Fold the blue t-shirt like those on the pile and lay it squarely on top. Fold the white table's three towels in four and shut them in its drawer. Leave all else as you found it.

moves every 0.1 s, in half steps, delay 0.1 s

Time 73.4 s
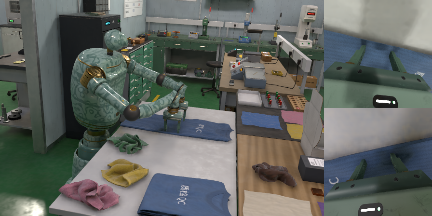C519 R525696695500600500403500525069e467652654 L538697747500600500597500475068e508646813

hold
hold
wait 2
R498504501
R500506500
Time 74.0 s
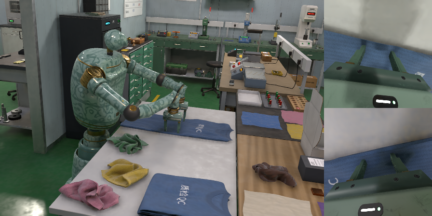C519 R525697695500600500403500525069e467652654 L538697747500600500597500475068e508646813

hold
hold
R498504501500500500497 L499504498500500500497
hold
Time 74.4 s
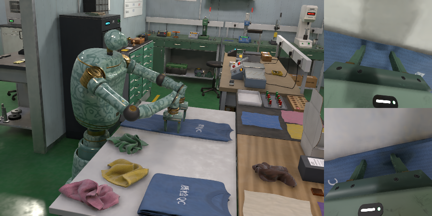C519 R525697695500600500403500525068e467653654 L538697747500600500597500475068e508646813

hold
L498502501
R499504498498500501495 L498502501498500501496
hold
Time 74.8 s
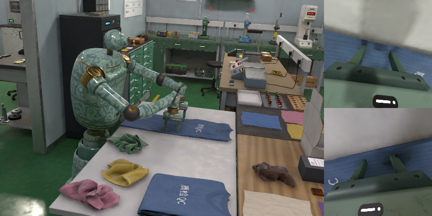C519 R525697695500600500403500525061e467653654 L538697747500600500597500475061e508647813

hold
L500504500
R500504500500500500497 L500504500500500500496
R500504500500500500497
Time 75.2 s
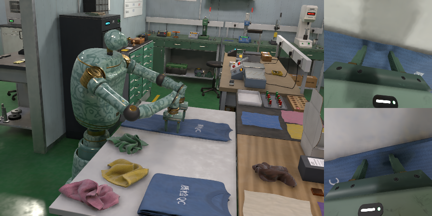C519 R525697695500600500403500525058e467653654 L538697747500600500597500475058e508647813

hold
hold
R499504498500500500495 L500504500501500502496
hold
hold
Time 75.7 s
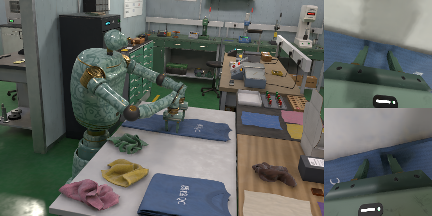C519 R525697695500600500403500525053e467653654 L538697747500600500597500475054e508647813

hold
R500504500498500501496 L498504501500500500496
hold
hold
hold
